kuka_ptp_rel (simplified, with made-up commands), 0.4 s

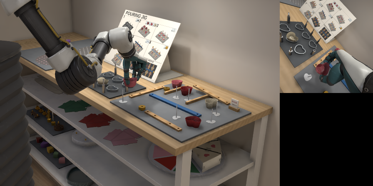R joints 0 34 102 20 -65 23, 452 -423 902, 0 0 -100, 97 -25 0, 42, tips 16 17 124, 24 72 125, 6 74 125, -10 43 56, -22 41 51. Torso joints 438. Base. Camera -963 -830 1447, 89 24 -38, 26 -97 1

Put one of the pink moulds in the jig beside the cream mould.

PTP_REL {A1 7.12, A2 -13.20, A3 -3.33, A4 -20.12, A5 -8.77, A6 10.99}
GRIP(27.2)
